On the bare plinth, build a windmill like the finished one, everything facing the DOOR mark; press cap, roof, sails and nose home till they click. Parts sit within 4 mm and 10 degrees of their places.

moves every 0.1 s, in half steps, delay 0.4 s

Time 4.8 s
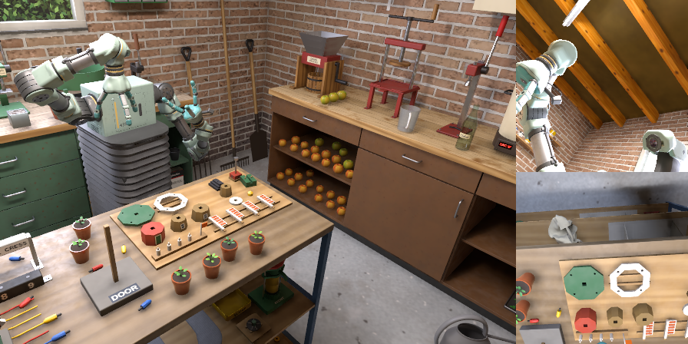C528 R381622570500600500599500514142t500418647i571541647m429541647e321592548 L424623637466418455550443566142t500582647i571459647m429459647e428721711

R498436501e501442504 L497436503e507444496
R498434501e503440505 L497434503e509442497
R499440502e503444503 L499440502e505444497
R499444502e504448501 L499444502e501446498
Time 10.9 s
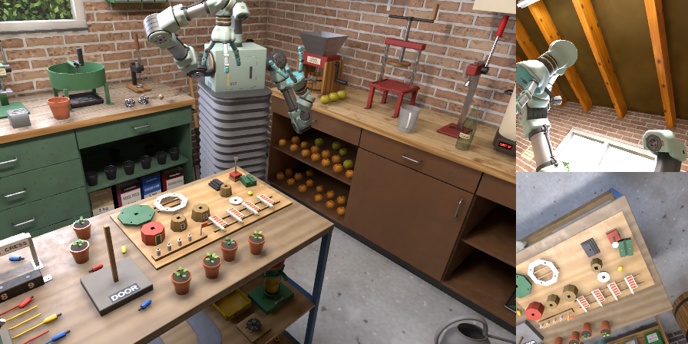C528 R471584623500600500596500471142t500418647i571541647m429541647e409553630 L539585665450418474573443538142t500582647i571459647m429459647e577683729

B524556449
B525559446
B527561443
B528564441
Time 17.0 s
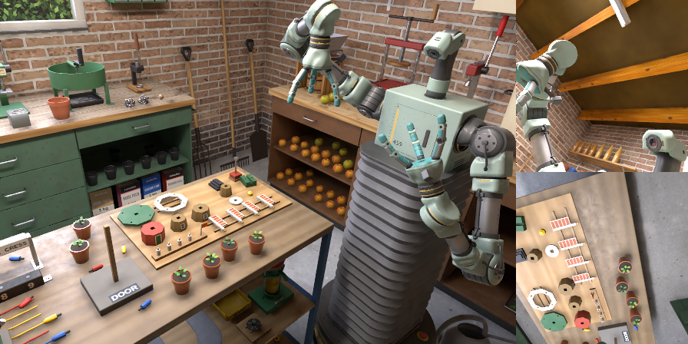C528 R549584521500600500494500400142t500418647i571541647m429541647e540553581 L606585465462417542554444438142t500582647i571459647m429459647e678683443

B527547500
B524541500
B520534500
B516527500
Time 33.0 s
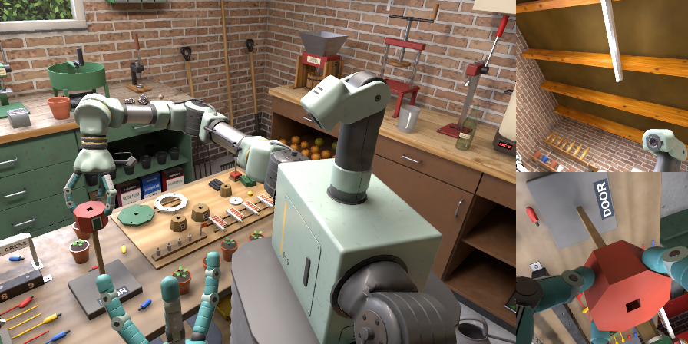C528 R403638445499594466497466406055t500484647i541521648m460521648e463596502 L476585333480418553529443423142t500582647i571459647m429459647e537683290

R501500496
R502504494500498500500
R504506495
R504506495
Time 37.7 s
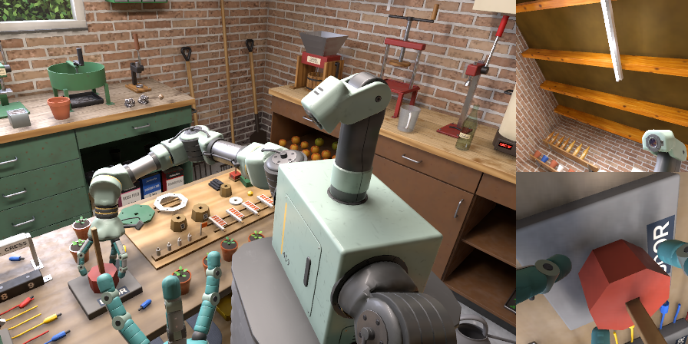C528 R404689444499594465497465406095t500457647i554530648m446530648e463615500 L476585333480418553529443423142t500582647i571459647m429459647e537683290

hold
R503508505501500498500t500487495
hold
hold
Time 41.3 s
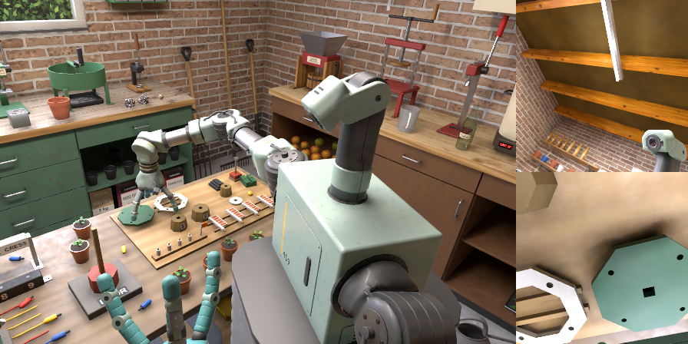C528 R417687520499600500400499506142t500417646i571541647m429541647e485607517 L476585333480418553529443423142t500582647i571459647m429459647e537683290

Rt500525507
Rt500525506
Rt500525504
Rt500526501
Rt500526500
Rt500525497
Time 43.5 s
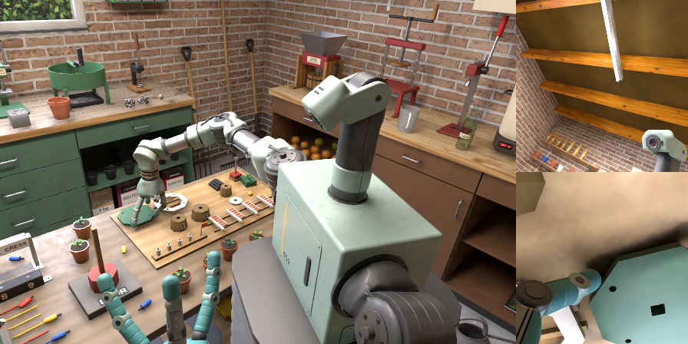C528 R416696520498600500400498506102t500490647i573542646m427542646e483609515 L476585333480418553529443423142t500582647i571459647m429459647e537683290

Ri496498501m504498501
Ri490494503m510494503
Ri489494503m511494503
Ri489494503m511494503
Ri486493503m514493503
Rt500501499i483492504m518492504
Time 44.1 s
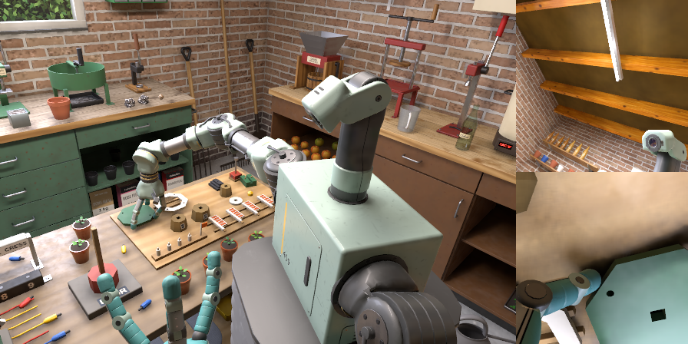C528 R416697520498600500400498506099t500490647i570541646m430540646e482610515 L476585333480418553529443423142t500582647i571459647m429459647e537683290

Rt500502498
Rt500504497i483495503m517495503
Rt500505497
Rt500507497
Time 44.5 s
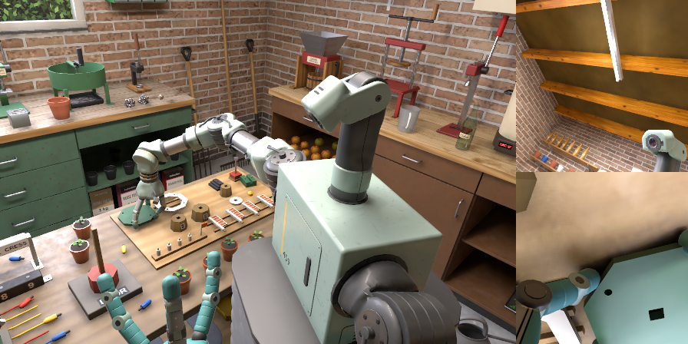C528 R416697520498600500400498506091t500489647i566535648m434535648e482610515 L476585333480418553529443423142t500582647i571459647m429459647e537683290

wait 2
R502476494500498500500
R500452487500492500500
R496422465502478501500
R493404439502462501500
R490386417501446498500
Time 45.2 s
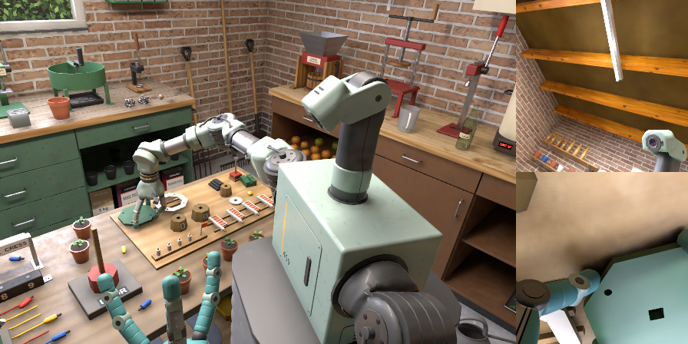C528 R416697520498600500400498506090t500490646i565536648m435536648e482610515 L476585333480418553529443423142t500582647i571459647m429459647e537683290

R487376406501438498500
R483372399501432498500e474474488 Le498500499
R484374395501430498500e464472481
R483378390501426498500e454468471
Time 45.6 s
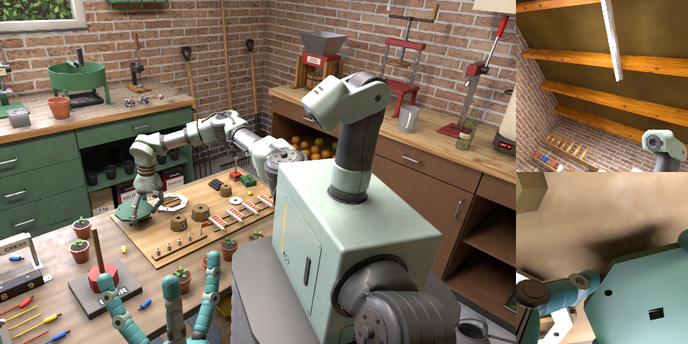C528 R415684514497600500400498491090t500490646i565536648m435536648e485606516 L476585333480418553529443423142t500582647i571459647m429459647e537683290

R483384384501424498500
R481394377500420500500
R481402371500416500500
R481422364500410500500
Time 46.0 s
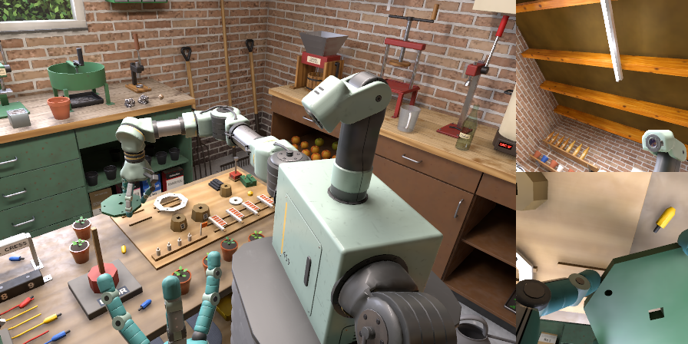C528 R411663497498600500412499453090t500490646i565536648m435536648e480602514 L476585333480418553529443423142t500582647i571459647m429459647e537683290

R481442363501408498500
R485468372501416498500
R490490390498430499500
R494508423498452499500
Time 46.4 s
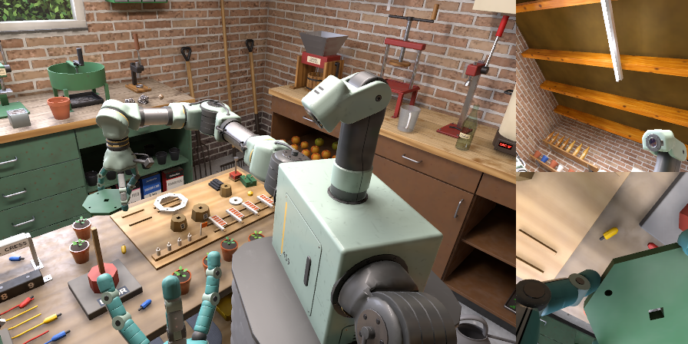C528 R408646476499600500443499418090t500490646i565536648m435536648e469596507 L476585333480418553529443423142t500582647i571459647m429459647e537683290

R499518456498470499500
R500514479
hold
hold
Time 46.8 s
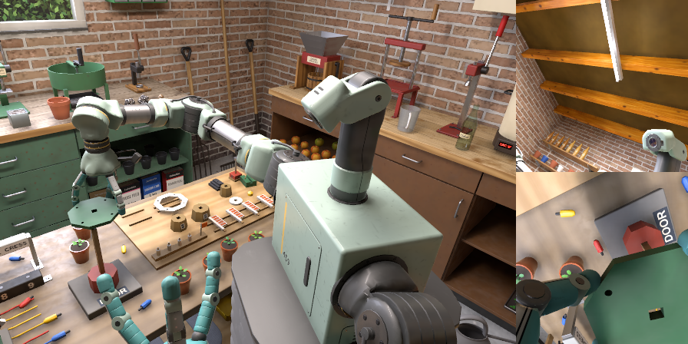C528 R404641455500600500488499401090t500490646i565536648m435536648e459592498 L476585333480418553529443423142t500582647i571459647m429459647e537683290

hold
R502498499499500502500
R504498499498500501500
R504500501
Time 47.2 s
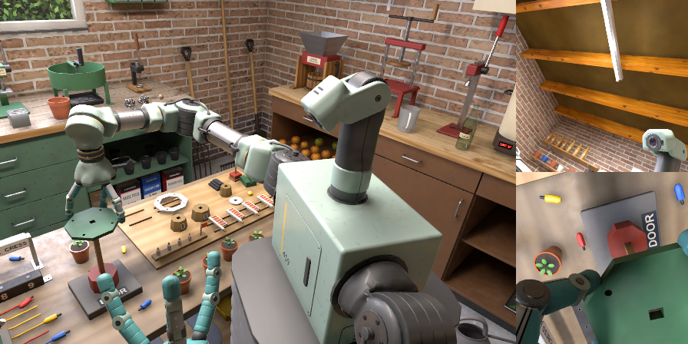C528 R404644451500600499497499400090t500490646i565536648m435536648e458593496 L476585333480418553529443423142t500582647i571459647m429459647e537683290

R504500501496500501500
R504502501496500501500
R504502499494500500500
R502504499
R502506499
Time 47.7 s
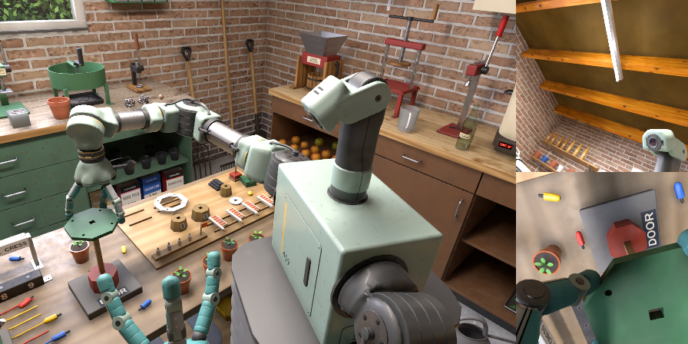C528 R404644451500600498497498400090t500490646i565536648m435536648e459594497 L476585333480418553529443423142t500582647i571459647m429459647e537683290

R502508499
R502510499
R502510499
R502510499
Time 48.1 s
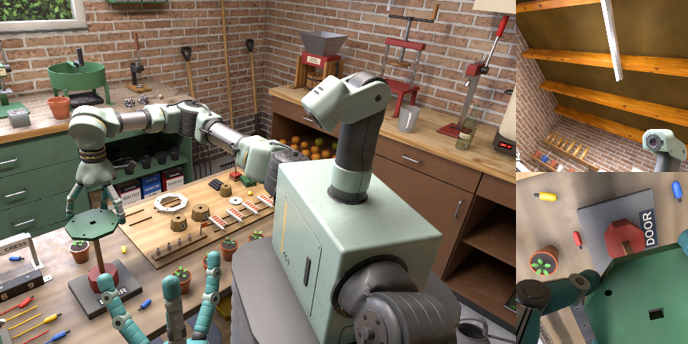C528 R404645452500600495497495400090t500490646i565536648m435536648e459595498 L476585333480418553529443423142t500582647i571459647m429459647e537683290

R502508499
hold
R504502499
hold
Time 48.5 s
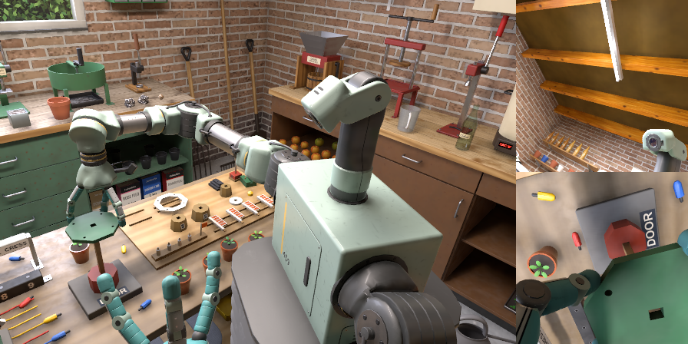C528 R404647452500600495497495400090t500490646i565536648m435536648e459596498 L476585333480418553529443423142t500582647i571459647m429459647e537683290

hold
hold
R502516499
R502536499
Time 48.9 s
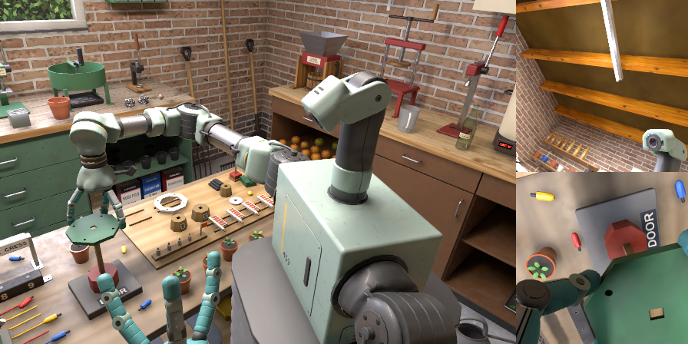C528 R404649452500600495497495400090t500490646i565536648m435536648e459597498 L476585333480418553529443423142t500582647i571459647m429459647e537683290

R502560499
R502574499e497528497
R503584497e497530497
R503586497
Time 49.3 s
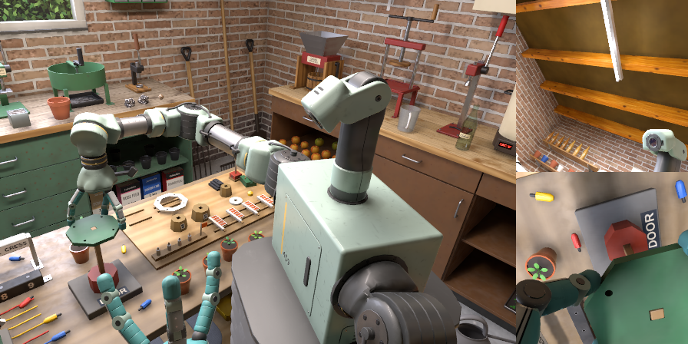C528 R404651452500600495497495400090t500490646i565536648m435536648e459598498 L476585333480418553529443423142t500582647i571459647m429459647e537683290

R503586497
R502584499
R502578499
R502566499
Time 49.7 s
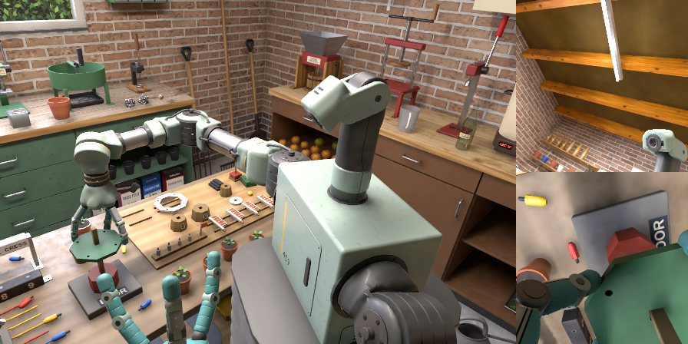C528 R404665451500600495497495400090t500490646i565536648m435536648e459603498 L476585333480418553529443423142t500582647i571459647m429459647e537683290

R502548499
R502530499
hold
hold
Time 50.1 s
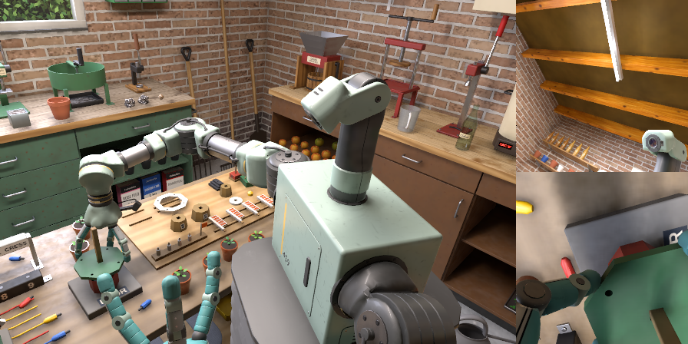C528 R404680451500600495497495400090t500490646i565536648m435536648e459609497 L476585333480418553529443423142t500582647i571459647m429459647e536683290

hold
R502496499t500500501i487496503m513496503
Rt500500501i496499501m504499501
Rt500500499i501501500m499500500
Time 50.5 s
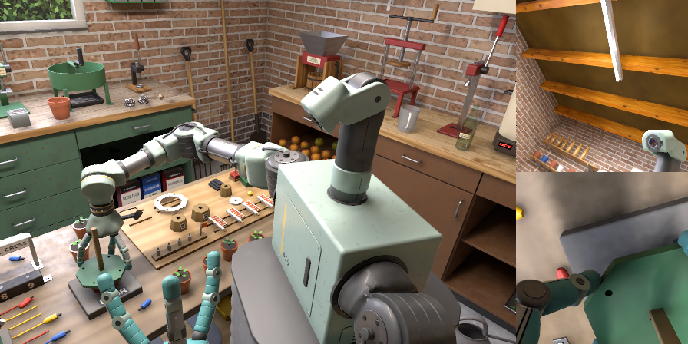C528 R404684451500600495497495400090t500490646i565536648m435536648e459611497 L476585333480418553529443423142t500582647i571459647m429459647e537683290

R502492499t500499499i502501500m498501500
R502476499t500497499i502502500m498502500
R502450499t500496500
R502416499t500480500i502502500m498502500
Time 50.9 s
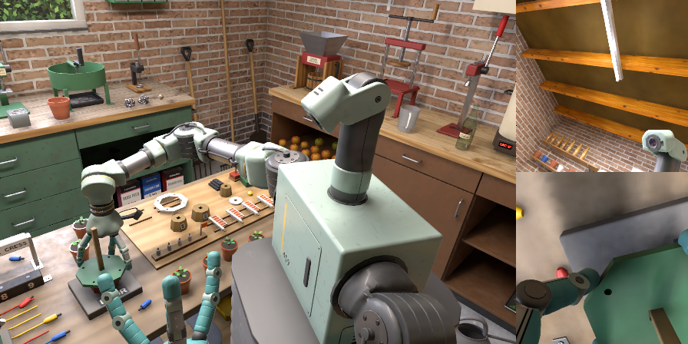C528 R404684451500600495497495400093t500489647i567536647m433536647e459611497 L476585333480418553529443423142t500582647i571459647m429459647e537683290

R504388499t500470501i502502500m498502500
R502366499t500455500
R503358497t500451500m499501500
R503366497t500463499i500501499
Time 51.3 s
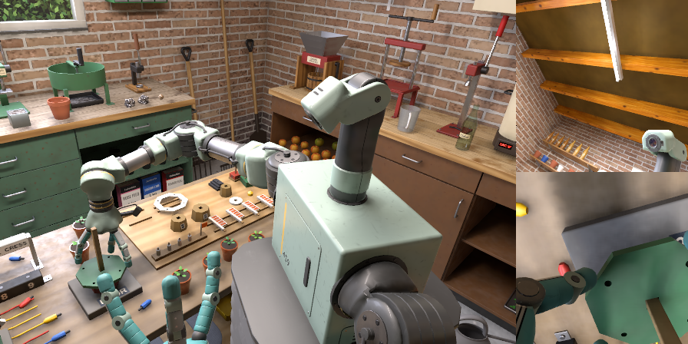C528 R404677451500600495497495400102t500481647i569539647m431539647e459608498 L476585333480418553529443423142t500582647i571459647m429459647e537683290

R502386499
R504414499t500493499
R502440499t500499500
R502464499
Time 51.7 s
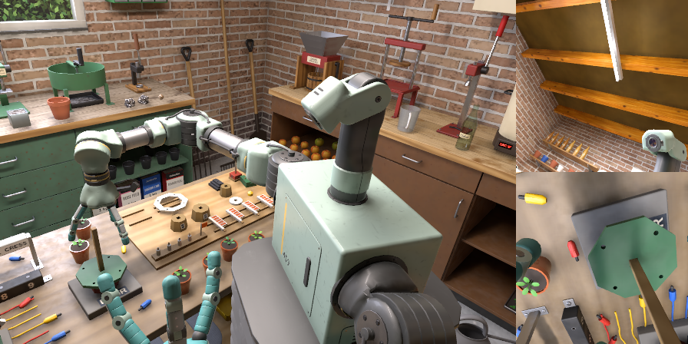C528 R404655451499600495497495400142t500424648i571540647m429540647e459599498 L476585333480418553529443423142t500582647i571459647m429459647e537683290

R502482499m500501499
hold
hold
R515514507498498499500t500504500i496498500m504498500
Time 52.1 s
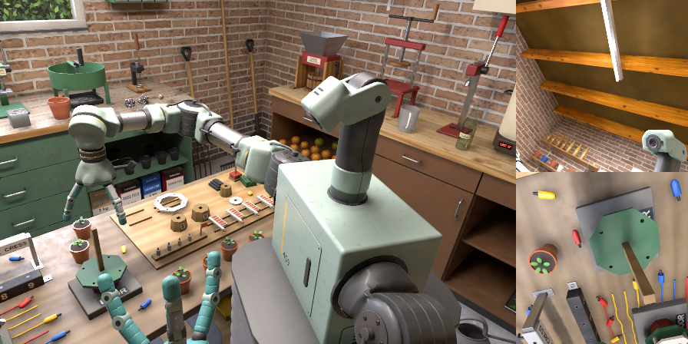C528 R404643451500600495497495400142t500418647i571541646m429540647e459594497 L476585333480418553529443423142t500582647i571459647m429459647e536683290

R527532515498496499500t500512499i489494500m511494500
R546560529496490499500t500511499i489494500m511494500
R561580540494486498500t500509500i490494500m510494500
R575600550490482499500t500506500i490494500m510494500
R581610556490482499500t500505500i490494500m510494500
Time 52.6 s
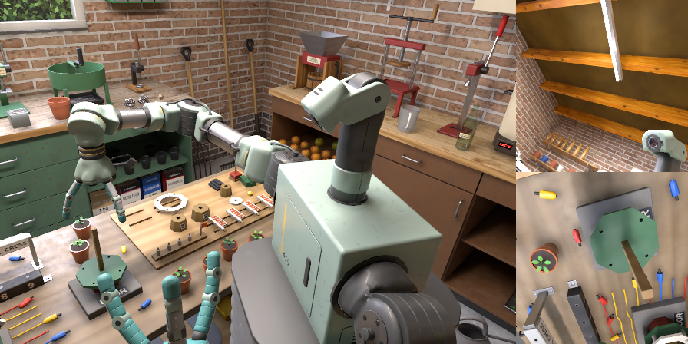C528 R405644452500600494497494400141t500421647i568539647m432539647e461595499 L476585333480418553529443423142t500582647i571459647m429459647e536683290

R583612557490482499500t500505500i490494500m510494500
R580608554490482499500t500507500i490494500m510494500
R572596545490484499500t500508500i490494500m510494500
R561580540492486500500t500509500i490494500m510494500
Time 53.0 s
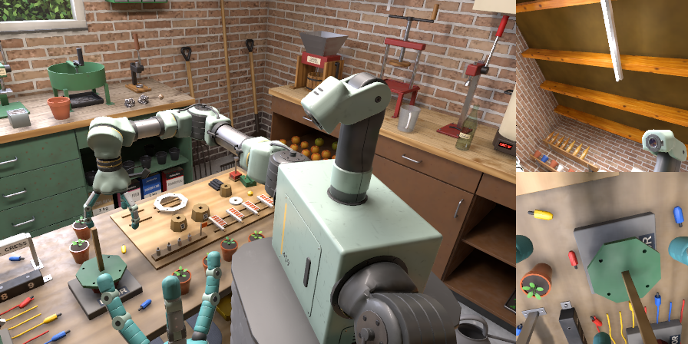C528 R415658459501600491506491401111t500434647i554531647m446531647e472602509 L476585333480418553529443423142t500582647i571459647m429459647e537683290

R546558529496490501500t500509500i490494500m510494500
R533540521498492501500t500509500i490494500m510494500
R520520510t500508500i489494500m511494500
Rt500511500i489494500m511494500
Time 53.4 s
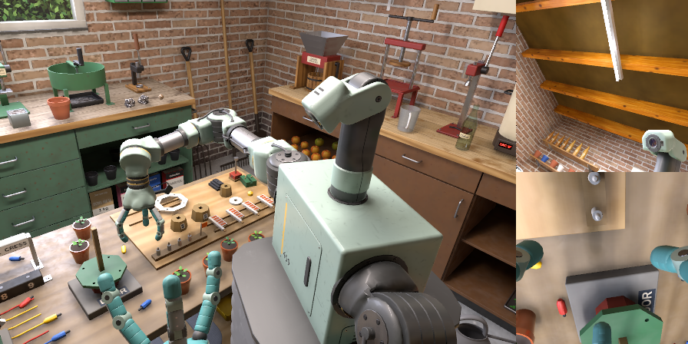C528 R427677467503599485516485402087t500443647i542524647m458524647e484606516 L476585333480418553529443423142t500582647i571459647m429459647e537683290

Rt500512500i489494500m511494500
Rt500512500i489494500m511494500
Rt500513500i495497500m505497500
Rt500513500i495497500m505497500
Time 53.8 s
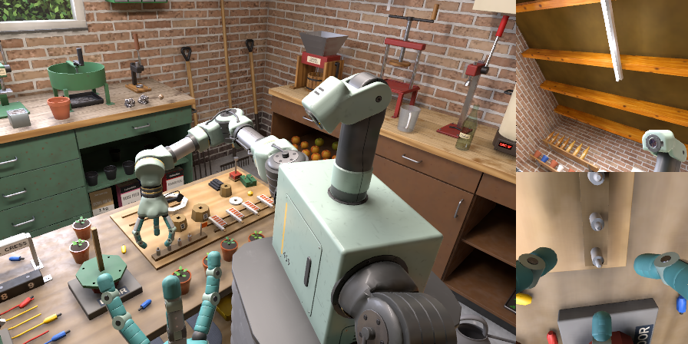C528 R433684471503599484520483403060t500454647i529517647m470517647e487606518 L476585333480418553529443423142t500582647i571459647m429459647e536683290

Rt500513500
Rt500503499i494497498m506496498
Rt500510495i484491492m516491492
R502502499498500499500t500502499i498499499m502499499
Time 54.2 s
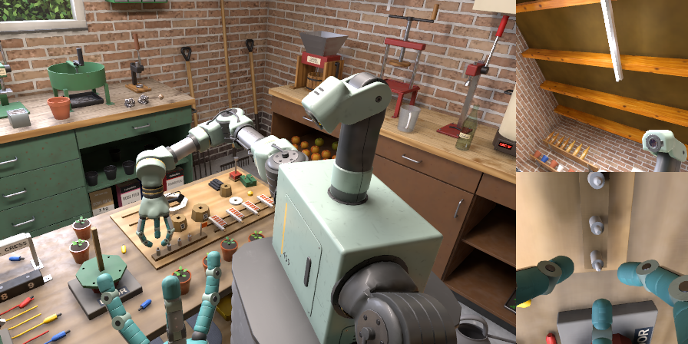C528 R433684471503599484520483403034t500470647i519511647m481511647e488606518 L476585333480418553529443423142t500582647i571459647m429459647e536683290

R502514499t500509497i493496496m507496496
R502528499t500512495i489493493m512493493
R502538499t500513494i486492491m514492491
R503540497t500493504i510506505m490506505
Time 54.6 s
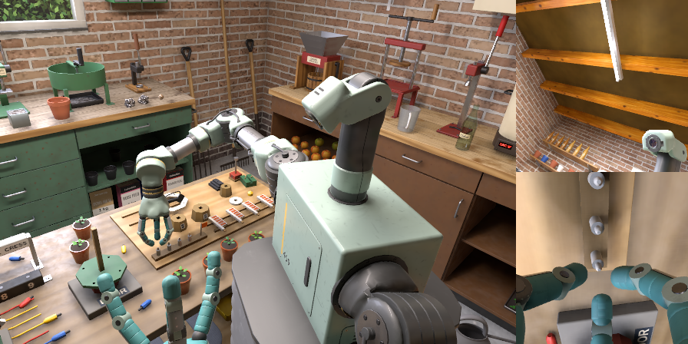C528 R433684471503599484520483403010t500482644i509505643m491505643e488606518 L476585333480418553529443423142t500582647i571459647m429459647e536683290

R503534497t500491505
R502524499i511507505m489507505
Ri505503502m495503502
R502504499
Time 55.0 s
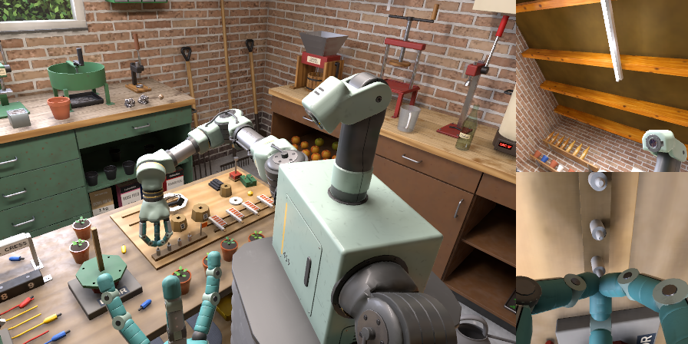C528 R433689471504598483520482404000t500490642i506502641m494502641e486607517 L476585333480418553529443423142t500582647i571459647m429459647e536683290

R502498499
hold
hold
Rt500505500i496498500m504498500
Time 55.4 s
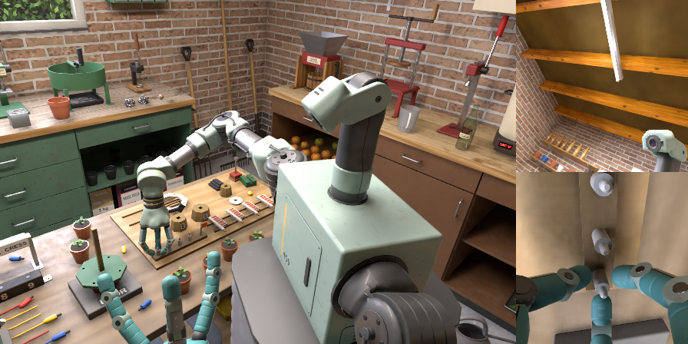C528 R433694471504598483520482404021t500481646i516509646m484509646e485608516 L476585333480418553529443423142t500582647i571459647m429459647e536683290

hold
Rt500505500i496498500m505498500
Rt500505500i496498500m505498500
Ri496498500m504498500
Rt500503498i495497497m505497497
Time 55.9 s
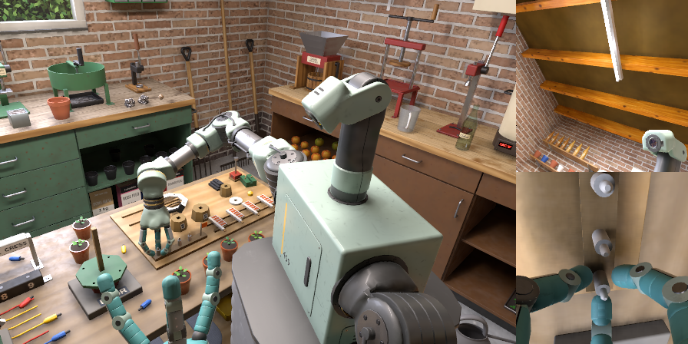C528 R433694471504598483520482404015t500485646i514508646m486508647e485608516 L476585333480418553529443423142t500582647i571459647m429459647e536683290

Rt500508495i488493492m512493492
Rt500514491i482490487m518490487
Ri483491489m517491489
Rt500513493
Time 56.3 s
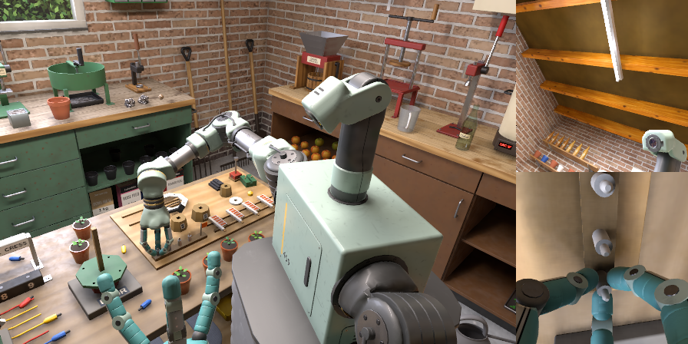C528 R433694471504598483520482404009t500488647i511506647m489506647e485608516 L476585333480418553529443423142t500582647i571459647m429459647e536683290

hold
hold
R502478499
R499458496
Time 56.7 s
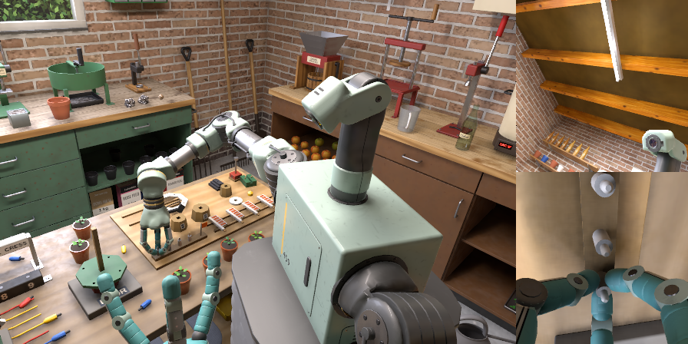C528 R433694471504598483520482404006t500489645i510506645m491506645e485608516 L476585333480418553529443423142t500582647i571459647m429459647e536683290

R481436481
R458428466e465488485
R432420448500498500500
R415420436500496500500
R407428430
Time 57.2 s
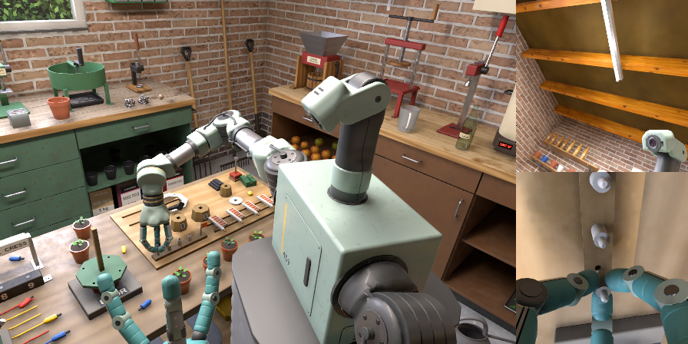C528 R432689470504598483520482404006t500489645i510506645m491506645e486607517 L476585333480418553529443423142t500582647i571459647m429459647e536683290

R407442428
R416462434499498502500
R431480445
R452498464
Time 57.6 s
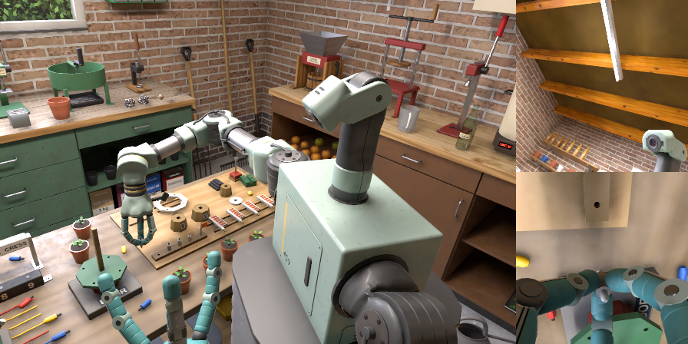C528 R418676461504598482521482404006t500489645i510506645m491506645e474606510 L476585333480418553529443423142t500582647i571459647m429459647e537683290

R473510479
R490512491
hold
hold
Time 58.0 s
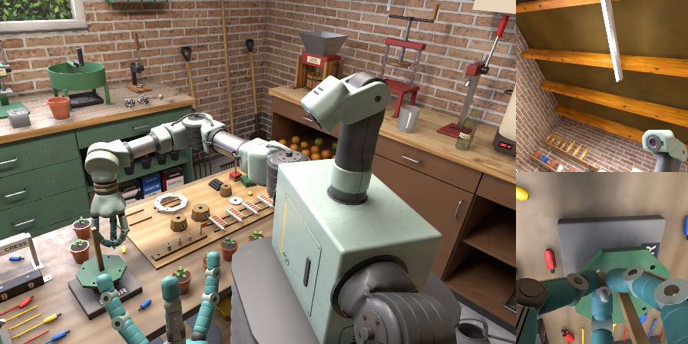C528 R405672451504598482522482404006t500489645i510506645m491506645e462606500 L476585333480418553529443423142t500582647i571459647m429459647e537683290

hold
R502498499
R502500499502498501500
R502502499504498501500
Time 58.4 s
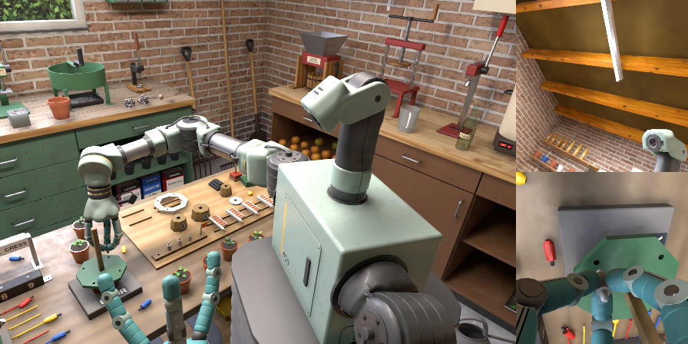C528 R404673450503598482522482404006t500489645i510506645m491506645e460606499 L476585333480418553529443423142t500582647i571459647m429459647e537683290

R502504499
R503504497506500502500
R503506497
R503506497506500502500
R502508499
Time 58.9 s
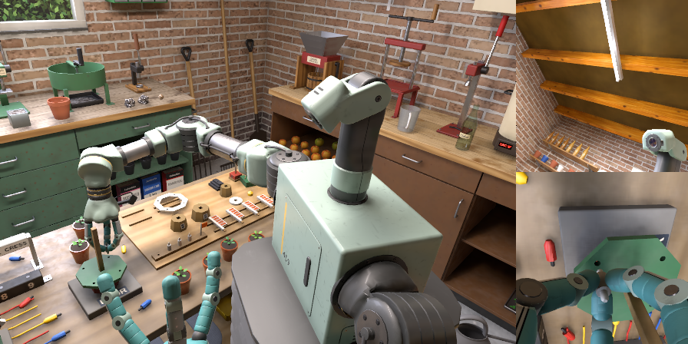C528 R403674450503599484523483404006t500489645i510506645m491506645e460607499 L476585333480418553529443423142t500582647i571459647m429459647e537683290

R502508499
R502510499
R502510499
R502510499m515490490
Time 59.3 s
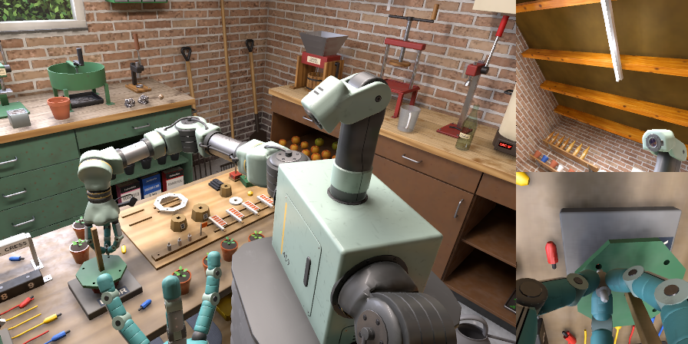C528 R403676450503599486523486404006t500489645i510506645m491506645e459607498 L476585333480418553529443423142t500582647i571459647m429459647e537683290

R502508499
R502508499
R502508499
hold
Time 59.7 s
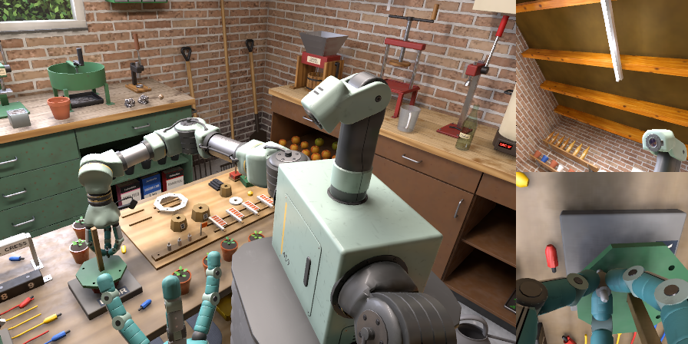C528 R403678450503599487523486404006t500489645i510506645m491505645e459608498 L476585333480418553529443423142t500582647i571459647m429459647e537683290

hold
hold
Rt500506497i492495496m508495496
Rt500499500i499500500m501500500
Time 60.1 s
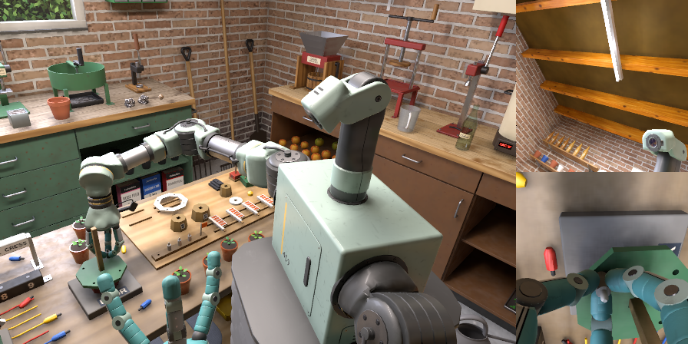C528 R403680450503599487523486404006t500489645i510506645m490505645e459609498 L476585333480418553529443423142t500582647i571459647m429459647e537683290

Rt500499500i501501500m499501500
Rt500498500i502502500m498501500
Rt500497500i503502500m497502500
hold
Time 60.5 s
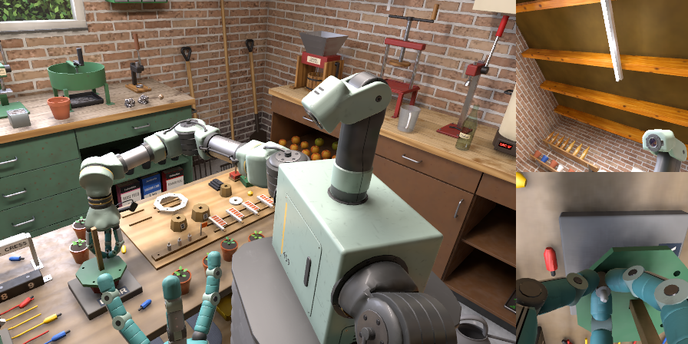C528 R403680450502599486523486404008t500488646i511506646m490505646e459609498 L476585333480418553529443423142t500582647i571459647m429459647e537683290

Rt500498500m497502500
Rt500498500i501501500
Ri501501500m498501500
Rt500498501
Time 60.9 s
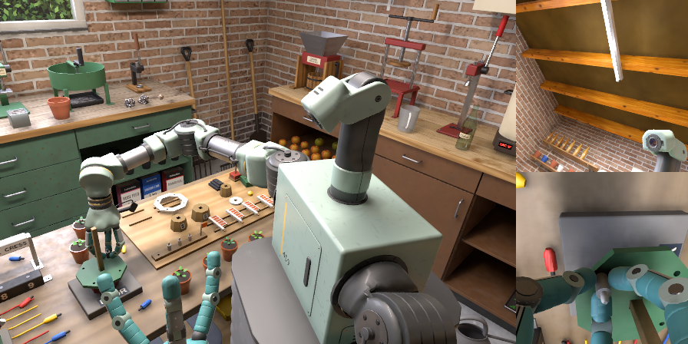C528 R403680450503599487523486404015t500485646i514508646m487507646e459609498 L476585333480418553529443423142t500582647i571459647m429459647e537683290

R502484499i501501501m499501501
R502464499e498480499
R518446510
R545440531
R577458557498502499500
R604488578496504499500
